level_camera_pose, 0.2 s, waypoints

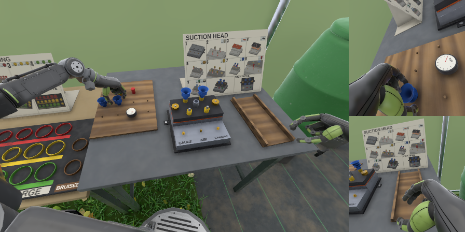R 420 405 275, -71 70 9, 10 -2 99, 37, tips 15 21 124, 23 73 125, 7 73 125, -10 40 66, -21 39 59. L -274 466 513, -1 100 0, -77 -1 -63, 32, tips 15 -14 124, 15 -79 125, 6 -43 74, -10 -40 66, -21 -39 59. Base. Head 10 49. Camera 509, 0 75 66, 100 0 0
R605601319429570509510498599037t500500500i500500500m500500500r500500500l500500500 L432616378499600500423499437032t500500500i500500500m500500500r500500500l500500500 B500500500 E500500

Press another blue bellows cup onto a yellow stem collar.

R605601319429570508510498600037i501500500r500501499l499500499 L431617378499600500423499437032t500499501i500501500l500500499 B500500499
